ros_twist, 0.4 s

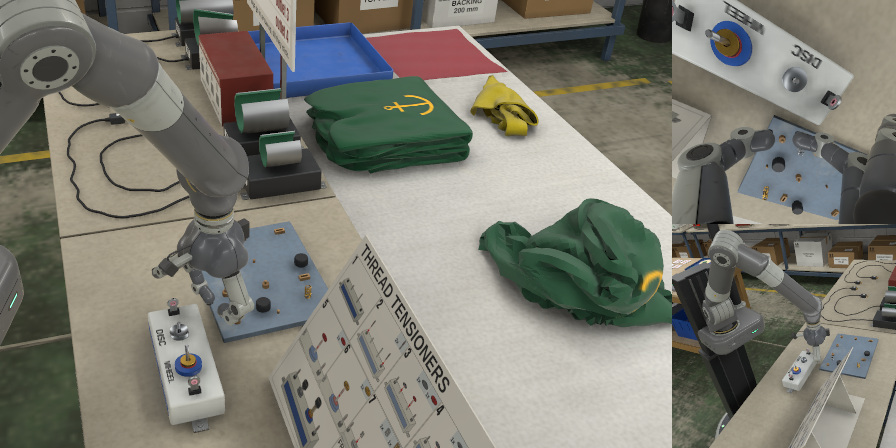R 437 231 941, -2 1 -100, -70 71 2, 21, tips 0 -23 158, 30 124 158, 0 21 160, -30 122 160. Base. Camera 604 -798 1872, 2 81 -59, 100 1 5

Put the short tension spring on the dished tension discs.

twist: {linear: {x: 0.039, y: 0.154, z: -0.032}, angular: {x: 0.02, y: 0.01, z: -0.60}}
gripper: {position: 0.020}
thumb: {thumb_x: 0.000, thumb_y: 0.000, thumb_z: 0.000}
index: {index_x: 0.000, index_y: 0.000, index_z: 0.000}
middle: {middle_x: 0.000, middle_y: 0.000, middle_z: 0.000}
ring: {ring_x: 0.000, ring_y: 0.002, ring_z: -0.002}
cmd_vel: {linear: {x: 0.000, y: 0.000}, angular: {z: 0.000}}
